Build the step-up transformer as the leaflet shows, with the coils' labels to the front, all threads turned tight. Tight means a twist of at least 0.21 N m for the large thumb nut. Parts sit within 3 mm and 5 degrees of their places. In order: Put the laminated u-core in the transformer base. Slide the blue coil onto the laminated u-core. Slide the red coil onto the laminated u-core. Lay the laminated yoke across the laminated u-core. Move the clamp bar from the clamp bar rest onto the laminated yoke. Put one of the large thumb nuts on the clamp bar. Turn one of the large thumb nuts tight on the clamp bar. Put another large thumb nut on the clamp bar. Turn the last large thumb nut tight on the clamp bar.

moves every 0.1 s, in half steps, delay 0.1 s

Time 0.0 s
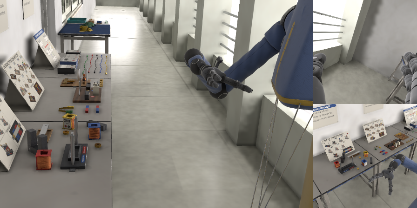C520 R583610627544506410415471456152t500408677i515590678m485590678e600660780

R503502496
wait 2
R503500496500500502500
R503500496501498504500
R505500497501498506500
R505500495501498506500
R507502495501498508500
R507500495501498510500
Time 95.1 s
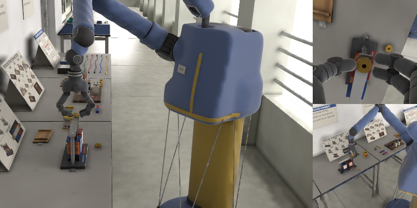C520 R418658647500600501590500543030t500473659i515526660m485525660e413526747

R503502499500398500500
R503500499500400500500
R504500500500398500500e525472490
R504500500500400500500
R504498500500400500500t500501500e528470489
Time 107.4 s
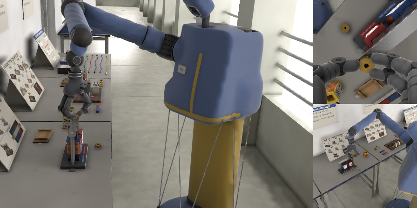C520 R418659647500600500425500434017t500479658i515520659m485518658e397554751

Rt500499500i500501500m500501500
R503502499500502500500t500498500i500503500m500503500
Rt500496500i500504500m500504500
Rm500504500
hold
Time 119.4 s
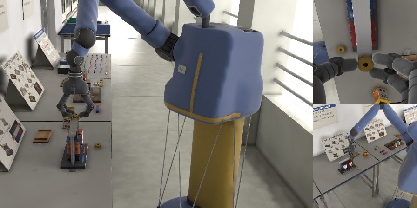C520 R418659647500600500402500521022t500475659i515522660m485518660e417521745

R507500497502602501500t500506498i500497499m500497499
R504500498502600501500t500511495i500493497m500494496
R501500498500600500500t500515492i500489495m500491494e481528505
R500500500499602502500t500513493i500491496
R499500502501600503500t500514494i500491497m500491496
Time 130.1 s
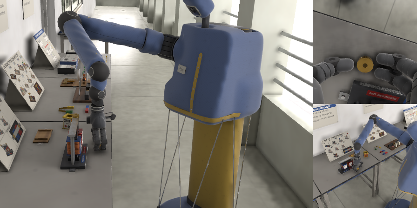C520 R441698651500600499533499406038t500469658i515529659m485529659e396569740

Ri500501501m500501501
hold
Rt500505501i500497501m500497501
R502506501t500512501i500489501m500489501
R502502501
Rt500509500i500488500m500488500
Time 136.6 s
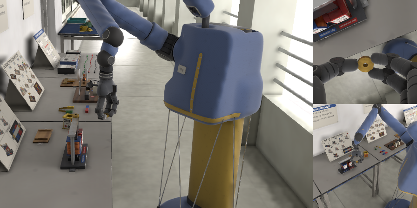C520 R451657643500600500527500596019t500477659i515519660m485517660e414529737

R484496476500462500500e513488487
R484496476499462502500e515486488
R486496477499462502500e512490488
R484496476500462500500e510492487
R483498478500462500500e511492486
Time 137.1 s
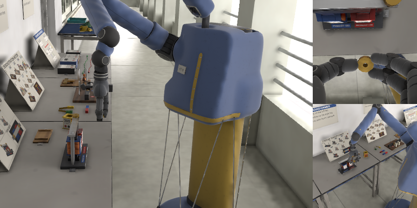C520 R446656636500600500487500599019t500477659i515519660m485517660e418527733

R484498476499460502500e513492487
R483498478499460502500e514494485
R483498478500462500500e512492484
R484498476498462499500e513492482
R484498476499462502500
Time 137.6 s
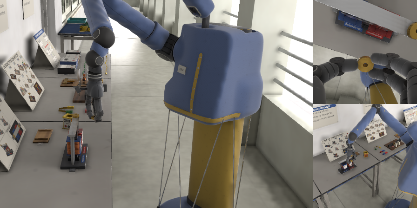C520 R440655629501600500452500588019t500477659i515519660m485517660e422524729

R483498478499462502500
R481496477500460500500
R482500480500460500500
R483500478499462502500
R483500478499462502500e496518483
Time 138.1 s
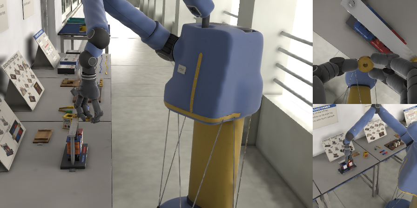C520 R435655624500600500426500568019t500477659i515519660m485517660e426522725

R484498476500462500500e493522484
R481500477500462500500
R481498477499460502500
R485500479499462502500e496518483
R483500478500462500500e492524483
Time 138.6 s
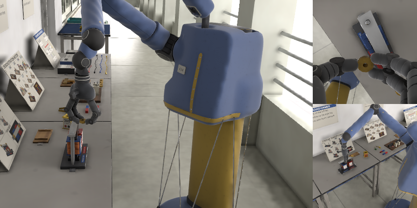C520 R430654617500600500406500534019t500477659i515519660m485517660e426525721

R480502479500462500500
R480500479500462500500
R485500479499462502500
R484500481499464502500
R484502483499468502500
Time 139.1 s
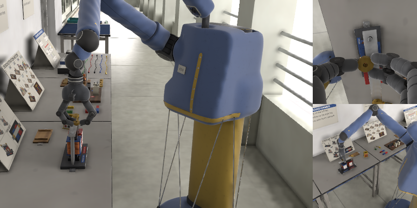C520 R424655612500600500400500502019t500477659i515519660m485517660e429526716

R491502485500474500500
R495502490500484500500
Rt500506498m500497499
R502500501499498502500t500504498i500494496m500498499
hold
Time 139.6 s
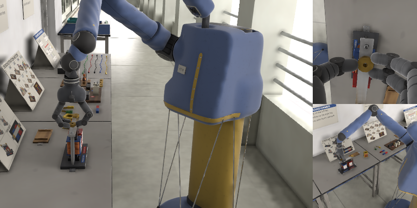C520 R422655609500600500401500486019t500477659i515519660m485517660e430526714

R503500499500500500500t500505498i500494497
hold
hold
R504502486
R506506475
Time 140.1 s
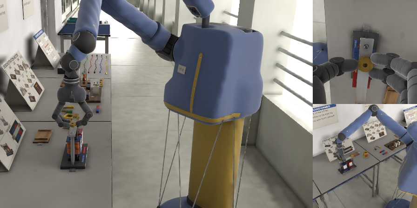C520 R422655609500600500401500485020t500476659i515519659m485517660e431526713

R507510469
R506510471
R505510480
R505512491
R503512499
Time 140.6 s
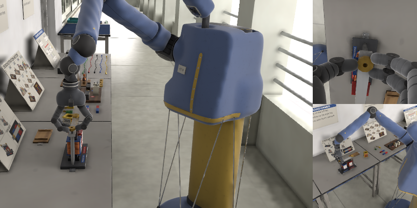C520 R423658602500600500401500485019t500476659i515519659m485517660e433529707

R502508501
R502508501t500506498
Ri500494497
Rt500507497i500493497m500497499
hold
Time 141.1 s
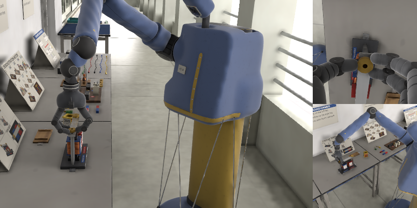C520 R423659602500600500401500485019t500477658i515519659m485517660e432530707

R501502498500508500500
R503504499500544500500
R503504499500584500500e466544502
R503504499500604500500
R503504499500606500500
R503504499502606501500
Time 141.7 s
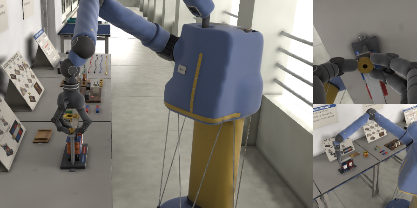C520 R423659602500600499415501553018t500477658i515518659m485517659e425538709

R503504499502606501500
R502504501502606501500
R502504501502604501500
R502504501500606500500
R502504501500608500500
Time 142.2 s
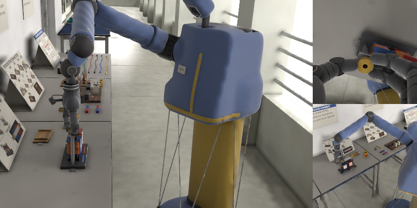C520 R423659602500600500495500600018t500477658i515518659m485517660e418549710

R502504501502604501500e488534493
R502504501502602501500
R503504502500600500500
R503504502500602500500
R502502504502600501500e493530493
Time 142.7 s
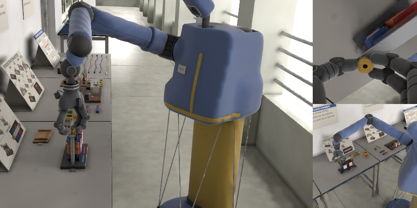C520 R423659602500600500571500570018t500477658i515518659m485517660e414557710

R503504502502602501500
R503504502500602500500e493526496
R503502502500598500500
R503502502500596500500e497518493
R503504502500598500500i500494498m500496498e499508494
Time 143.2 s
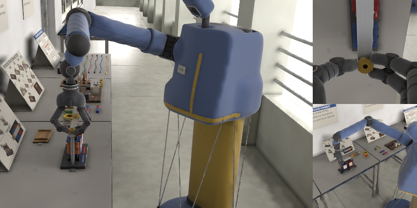C520 R422659602500600500599500486018t500477658i515518659m485517660e412563710

R503502502502596501500e503500495
R503502502502596501500e502506492
R504504500500594500500e500506496
R504502500500596500500e501502498
R504502500499598502500e502500497
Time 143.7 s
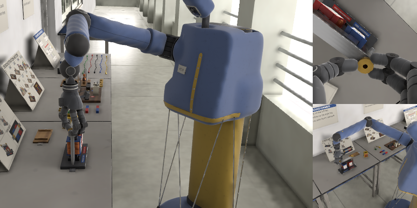C520 R422659602501600500545500411018t500477658i515518659m485517659e412563710

R504502500499596502500e500504496
R504502500500594500500e500504496
R504502500500594500500e501504494
R504502500500596500500e502504492
R504502500500596500500e502504492
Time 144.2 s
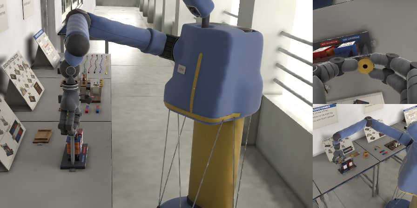C520 R423659602500600500467500406018t500477658i515518659m485517659e412563710

R504502500500582500500e503500495
R504500500499548502500e506490494
R503498499e509484494
R503496499e510480495
R503494499500500500500e510482495
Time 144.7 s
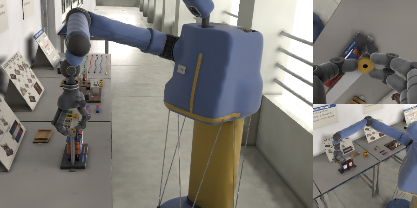C520 R423659602500600500427500431018t500477658i515518659m485517660e413560710

hold
hold
hold
R504498500t500505498i500496499m500497499e506492494
R504500500t500501500i500499500m500499500e509488494
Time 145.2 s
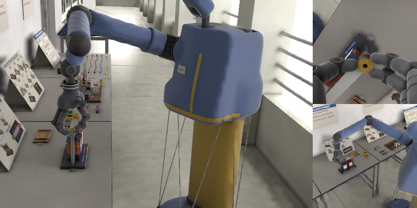C520 R423659602500600500427500431019t500477659i515519660m485517660e414558710

Rt500499500i500501500m500501500e506494494
R503500499500494500500t500497500i500502500m500502500
R503500499500460500500t500496499i500503499m500504499
R502500501500422500500t500496499i500504499m500504499e513476494
R503498502500402500500t500498500m500505500
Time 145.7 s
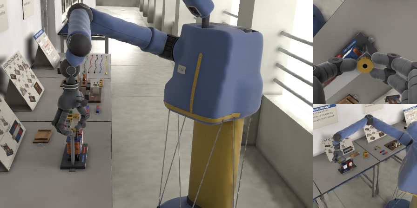C520 R423659602500600500450500413027t500473658i515522660m485521659e415554710

R503498502500400500500t500501500i500503500
R502500501500398500500e520470494
R501498498500396500500
R503500499500398500500m500501500e523468493
R503500499500400500500
